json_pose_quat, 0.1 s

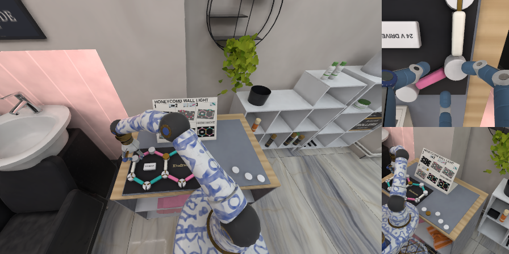R 436 443 70, 1 0 -100, 50 87 1, 52, tips 0 -34 147, 30 17 146, -30 17 147. Base. Head -4 47. Camera 19 146 749, 68 -5 -73, -7 -100 0
{"arm": {"position": [0.436, 0.443, 0.070], "rotation": [0.004, 0.258, 0.966, 0.002], "gripper": 0.052, "thumb": [0.000, -0.034, 0.147], "index": [0.030, 0.017, 0.146], "middle": [-0.030, 0.017, 0.147]}, "base": [0.000, 0.000, 0.000], "head": [-0.071, 0.823]}

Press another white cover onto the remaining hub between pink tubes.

{"arm": {"position": [0.434, 0.395, 0.081], "rotation": [-0.001, 0.273, 0.962, 0.001], "thumb": [0.000, -0.034, 0.146], "middle": [-0.029, 0.017, 0.146]}, "head": [-0.073, 0.823]}
